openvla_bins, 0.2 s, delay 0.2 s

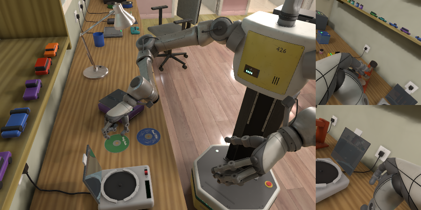R -176 132 978, -14 92 37, -79 12 -59, 31, tips 14 18 123, 17 83 124, 7 47 80, -11 44 72. L 172 129 616, -80 13 59, 41 -60 69, 104, tips 9 10 133, 25 -112 135, 7 -113 135, -11 -113 131. Camera 1600, 1 -78 -63

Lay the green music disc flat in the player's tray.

130 129 160 139 140 123 77 128 128 128 128 128 128 128 128 128 128 128 128 128 128 128 128 128 128 255 128 128 128 128 128 128 128 128 128 128 128 128
